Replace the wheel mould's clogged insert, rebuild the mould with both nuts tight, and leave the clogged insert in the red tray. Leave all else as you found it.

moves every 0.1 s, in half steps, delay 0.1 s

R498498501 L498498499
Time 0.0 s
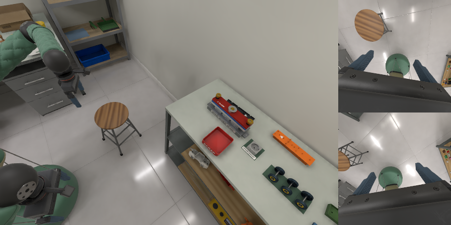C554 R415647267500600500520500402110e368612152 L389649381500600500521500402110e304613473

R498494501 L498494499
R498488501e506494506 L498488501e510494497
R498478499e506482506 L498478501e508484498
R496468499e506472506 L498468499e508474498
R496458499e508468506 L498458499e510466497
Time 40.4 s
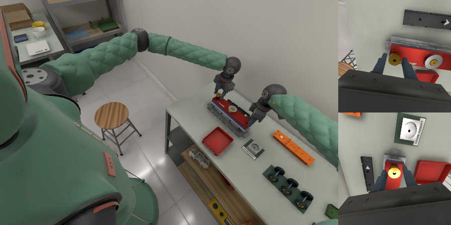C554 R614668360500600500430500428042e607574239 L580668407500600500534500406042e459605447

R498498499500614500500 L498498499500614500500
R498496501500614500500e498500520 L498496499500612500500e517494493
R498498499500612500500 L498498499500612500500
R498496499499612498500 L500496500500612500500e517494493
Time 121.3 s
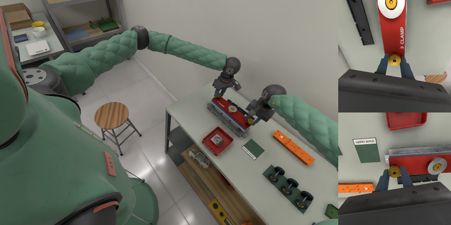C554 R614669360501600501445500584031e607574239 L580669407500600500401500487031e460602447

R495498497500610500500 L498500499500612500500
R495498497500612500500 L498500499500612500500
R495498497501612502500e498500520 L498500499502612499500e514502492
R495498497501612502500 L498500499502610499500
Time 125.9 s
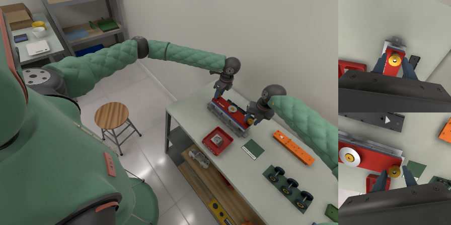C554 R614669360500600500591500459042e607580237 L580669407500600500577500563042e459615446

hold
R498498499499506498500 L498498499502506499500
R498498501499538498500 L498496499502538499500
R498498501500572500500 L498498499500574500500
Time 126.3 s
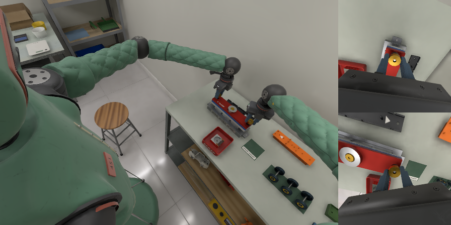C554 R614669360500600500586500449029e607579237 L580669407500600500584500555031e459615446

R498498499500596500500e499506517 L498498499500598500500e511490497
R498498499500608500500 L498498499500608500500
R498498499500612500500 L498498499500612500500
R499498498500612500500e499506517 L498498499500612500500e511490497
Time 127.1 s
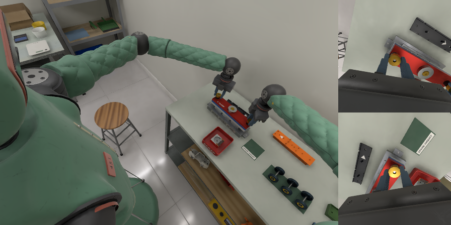C554 R614669360500600500460500408029e607578238 L580670407500600500564500423031e459608447

R499498496499610498500 L498498499500610500500
R499498496499612498500e499504517 L498498499500612500500e515496493
R499498496499612498500 L498498499500612500500
R499498496500612500500e498502520 L498498499500612500500e515494493
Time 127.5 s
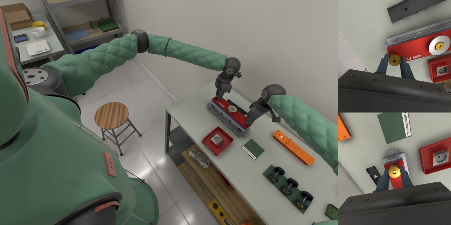C554 R614669361500600500406500465029e607577238 L580670407500600500489500401031e459606447

R496498495500612500500 L498498499500612500500
R496498495500614500500 L498498499500614500500e515496493
R496498495500612500500 L498498499500612500500
R496498495500612500500 L498498499500614500500e515496493
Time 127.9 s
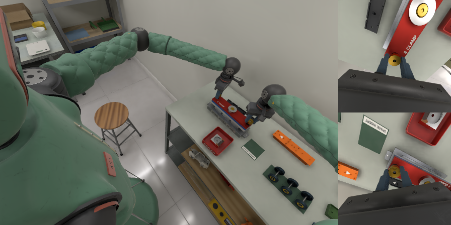C554 R614669361500600500415500552029e607575239 L580670407500600500415500447031e460603447

R496498495500614500500e498500521 L498498499500614500500
R494498495500612500500 L498498499500610500500
R494498495500612500500 L498498499500612500500e511496495
R495498497500612500500 L498498499502612499500
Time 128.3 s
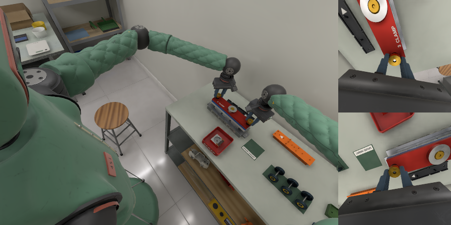C554 R614669360500600500480500598029e606573239 L580670407500600500403500525031e460601448

R495498497500612500500 L498498499502612499500
R495498497500612500500e497504518 L498498499500614500500e512502492
R495498497500614500500 L498498499500614500500
R495498497500610500500 L498498499500610500500e513496494
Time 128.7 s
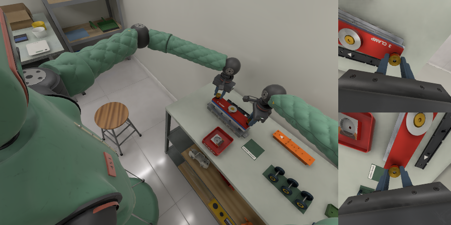C554 R614669360500600500548500588029e606572240 L580670407500600500443500582031e460599448

R496498499500586500500 L498498499500586500500
R496498499500556500500 L498498499500556500500
R496498499500526500500 L498498499500526500500
hold
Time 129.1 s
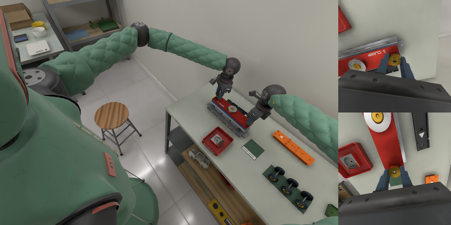C554 R614669360500600500586500550029e606571240 L580670407500600500493500600031e460598448

hold
R496498499500498500513 L498498499500500500511
R496498499500492500500 L498498499500492500500
R496498499500454500500e500510519 L498498499500454500500
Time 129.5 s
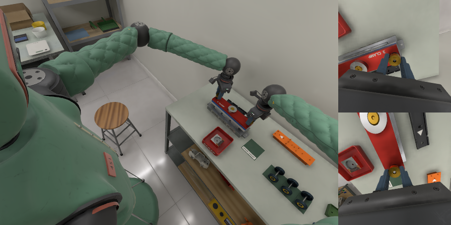C554 R614669360500600500587500550042e606571240 L580670407500600500494500600042e460598448

R498498499500414500500 L498496501500414500500
R498496499500392500500 L498496501500394500500e512514492
R499498498500388500500 L498496499500388500500
R500496500500388500500 L498496499500388500500
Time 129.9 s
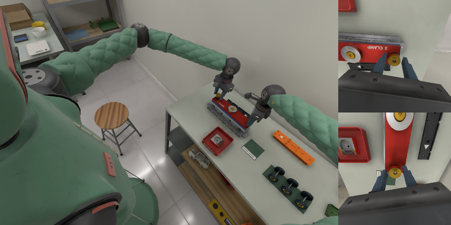C554 R614669360500600500543500590042e606572240 L580670408500600500438500579042e460600448

R498498499500388500500 L498498499500388500500e512516492
R496496501500390500500e500516513 L499498498500390500500
R498496499500390500500 L499496498500390500500
R498496499500386500500 L498496499500386500500
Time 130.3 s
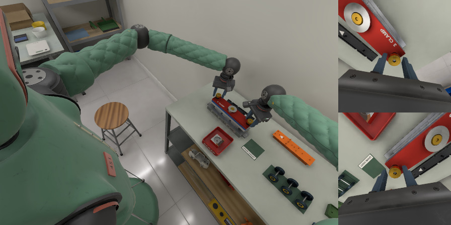C554 R614669360500600500464500593042e607574239 L580670407500600500400500510042e460602447

R498498499500390500500e500518513 L498496501500388500500e508512493
R498498499500388500500 L498498499500388500500
R498496501500388500500 L498496499500388500500
R498496499500386500500e500518515 L498498499500386500500
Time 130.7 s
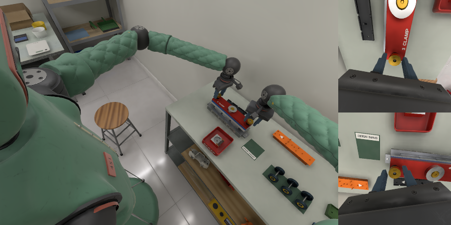C554 R614669360500600500408500539042e607576239 L580670407500600500424500435042e459604447

R498496501500386500500 L498498501500386500500
R499496498500390500500 L498496499500390500500e512514492
R498498499500388500500e500516513 L498496499500390500500
R498498499500388500500 L499496498500390500500
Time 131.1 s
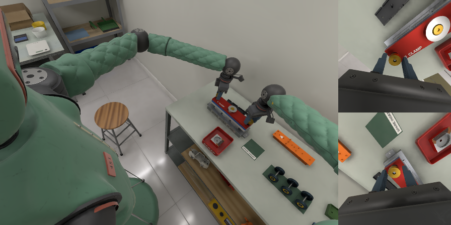C554 R614669360500600500413500452042e607577238 L580670407500600500504500400042e459606447

R498496499500386500500 L498498499500386500500
R499498498500388500500e500518515 L498500499500386500500e510522491
R500496500500390500500 L498496501500388500500
R498496499500388500500 L498496499500388500500
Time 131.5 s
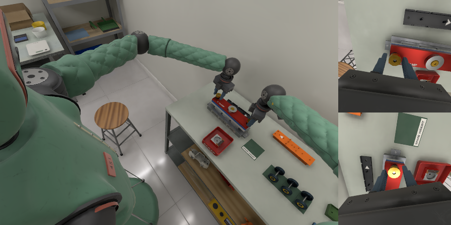C554 R614669360500600500475500403042e607578238 L580669408500600500576500435042e459609447

R498498499500388500500e500514515 L498498499500390500500e510522491
R498498499500386500500 L499498498500386500500
R498496501500388500500 L500496500502388499500e512518490
R498498499500388500500 L498498499502388499500
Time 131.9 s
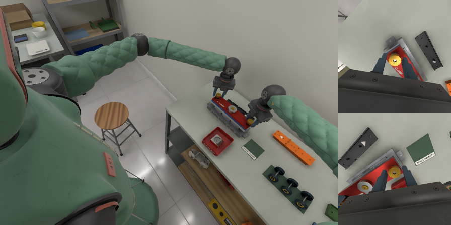C554 R614669360500600500544500410042e607579237 L580670407500600500600500499042e459613446

R499496498500388500500 L498496499499388498500e510522491
R498496499499416498500 L498498499499414498500
R498496501499460498500 L498496501500458500500
R498496501500488500500
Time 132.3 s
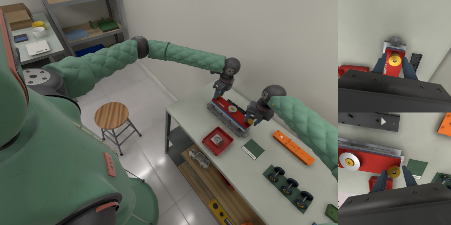C554 R614669360501600500591500458042e607580237 L580670407500600500578500563042e459615446

R498498499
hold
hold
hold
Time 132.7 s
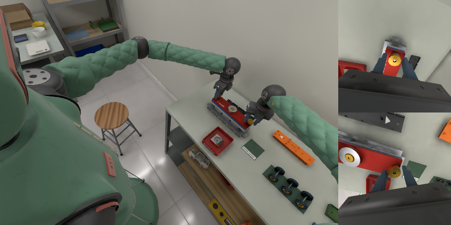C554 R614669360500600500591500459042e607580237 L580670407500600500578500563042e459615445

R498496499500500500476 L498498499500500500476
R498496499500506500500 L498498499500506500500
R498496499500538500500e499504517 L498498499500538500500
R498498501500574500500 L498496499500574500500
R498498501500598500500 L498496499500598500500e511488497
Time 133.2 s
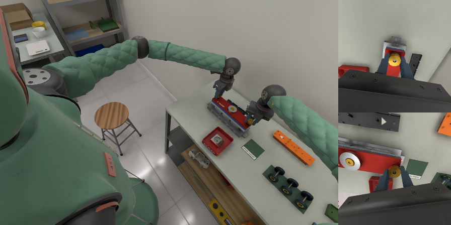C554 R614669360500600500578500437030e607580237 L580670407500600500591500541029e459614446

R498498499500608500500 L498496499500608500500
R499498498500614500500e499506517 L498496499500612500500
R499498498500614500500 L498496499500614500500e511490497
R499498498500612500500 L498498499500614500500
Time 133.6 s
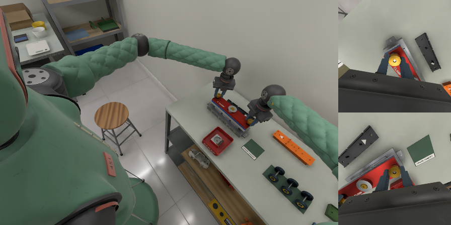C554 R614669360500600500509500400030e607579238 L580670407500600500593500463029e459611446

R499498498500610500500 L498498499500610500500e511488497
R499498498500612500500 L498498499500610500500
R499498496500614500500e499504517 L498498499500614500500
R499498496500612500500 L498498499500612500500
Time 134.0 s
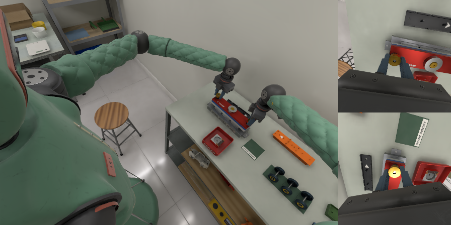C554 R614669360500600500435500424030e607578238 L580670407500600500539500408029e459608447

R499498496499614498500 L496498499500614500500e513496494
R499498496500612500500 L496498499500612500500
R498498494500614500500e500502519 L496498499500614500500e511490497
R498498494500614500500 L498498499500614500500
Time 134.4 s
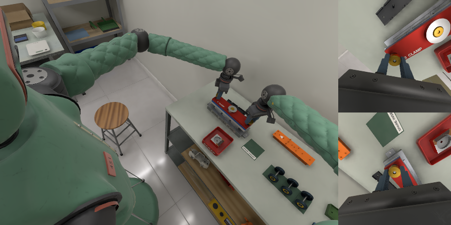C554 R614669361500600501400500505030e607576238 L580670407500600500451500413029e459605447

R496498495498614501500 L498498499500614500500
R496498495498614501500e498504521 L498498499500614500500e511496495
R496498495498612501500 L498498499500612500500
R496498495498612501500 L498498499500612500500
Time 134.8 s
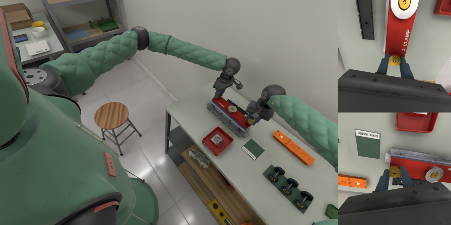C554 R614669360500600500428500569030e607575239 L580670407500600500406500466029e460602447

R494498495500614500500e496504522 L498498499500614500500e512500492
R495498497500610500500 L498498499500610500500
R495498497500612500500 L498498499500612500500e513496494
R495498497501612502500 L498498499500614500500
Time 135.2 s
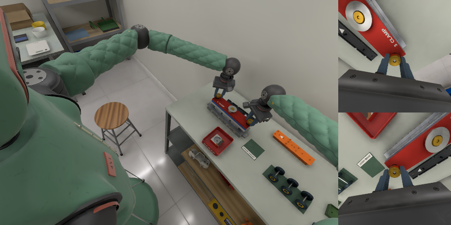C554 R614669360501600500501500600030e606573239 L580670407500600500411500545029e460601448

R495498497501606502500e499504517 L498498499502608499500
R495498497500580500500 L498498499502580499500
R495498497500550500500 L498498499500548500500
R495498497500524500500 L498498499500524500500
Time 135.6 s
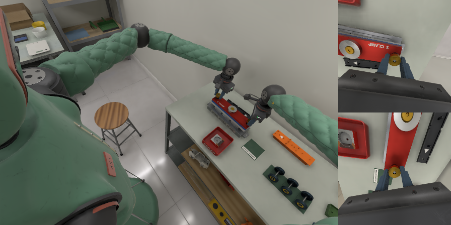C554 R614670360501600500554500584030e606572240 L580670407500600500449500586029e460599448

hold
hold
R496498499500520500500 L498498499500520500500
R496498499500538500500 L498498499500538500500
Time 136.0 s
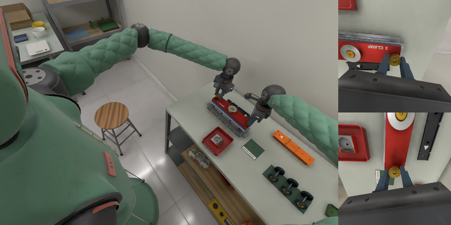C554 R614670360501600500561500579030e606572240 L580670407500600500456500590029e460599448

R496498499500550500500 L498498499500550500500e511498495
R496498499500554500500 L498496499500554500500
R496498499500544500500e498504521 L498496499500544500500
R496498499500528500500 L498496499500528500500
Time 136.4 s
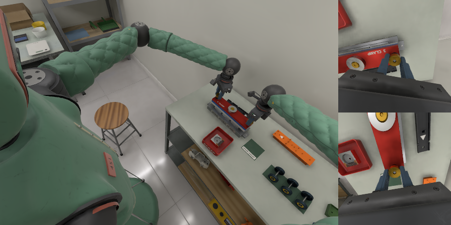C554 R614670360501600500583500556030e606571240 L580670407500600500487500599029e460598448

hold
hold
hold
hold
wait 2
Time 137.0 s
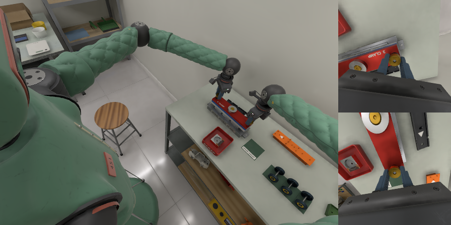C554 R614670360501600500586500551031e606570241 L580670407500600500492500600029e460598448

hold
R497498497500502500529 L498496499500504500531
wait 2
R497494497 L498492499
R498480499 L498480499
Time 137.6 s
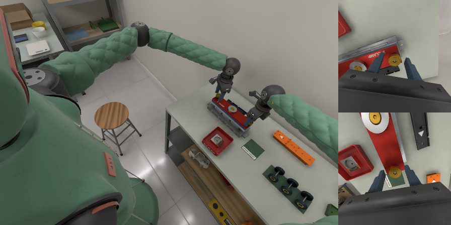C554 R614669360501600500586500551060e606570240 L580669407500600500493500600060e460598448

R498460499 L496462499
R490434488500498500500 L484434496
R480416477500494500500 L470416490
R469420459500492500500 L452418485e476468511
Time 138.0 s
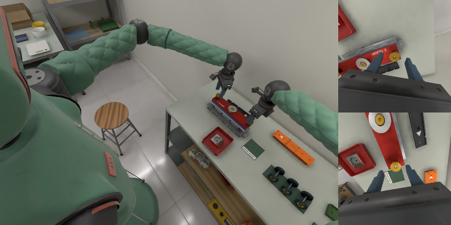C554 R612658358501600500585500552060e606565236 L577658407500600500494500600060e457593449

R463440448500492500500 L438440483e467476516
R460468445500492500500 L432466483
R462492445499492502500 L434492482
R472494456501494502500 L450494488
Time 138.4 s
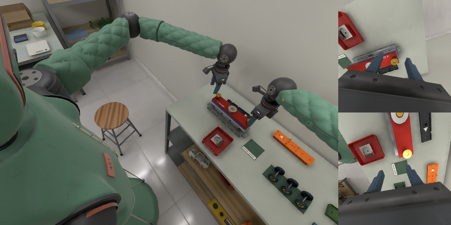C554 R604650345500600500582500558060e605561224 L563650403500600500494500600060e448589454

R478500469500494500500e500500487 L464500490
R486498481 L477498494
R492496494
hold
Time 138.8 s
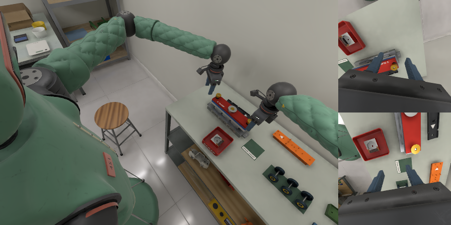C554 R602650342501600500580499559060e605560220 L559650402500600500494500600060e444589455

hold
hold
hold
hold
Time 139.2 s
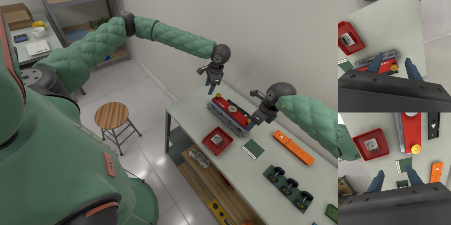C554 R602650342500600500580500559060e605560220 L559650402500600500494500600060e444589455

L498498499
hold
hold
hold
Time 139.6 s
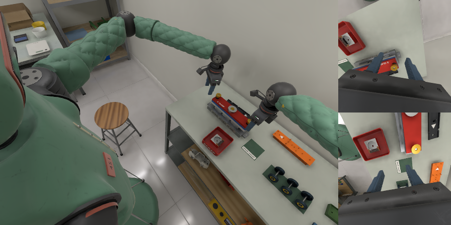C554 R602650342500600500580500559060e605560220 L559650402500600500494500600060e444589455

hold
hold
hold
hold
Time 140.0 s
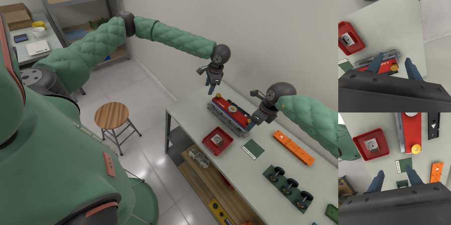C554 R602650342500600500580500559060e605560220 L559650402500600500494500600060e444589455

done
